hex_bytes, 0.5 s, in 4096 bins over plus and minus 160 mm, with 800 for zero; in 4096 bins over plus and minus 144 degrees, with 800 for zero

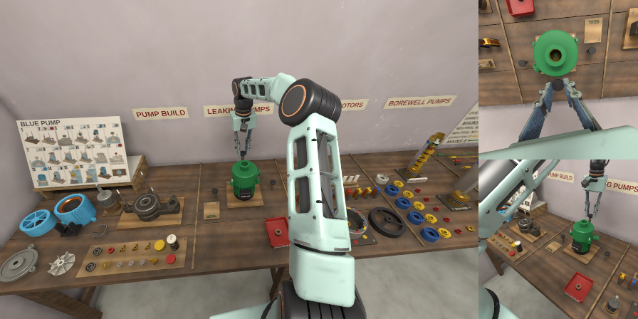R 16 545 675, 0 100 -1, -96 0 -27, 26. Base. Camera 779, 0 66 75, 100 0 0

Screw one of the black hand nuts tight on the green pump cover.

8027F783D800800800DBF800800800
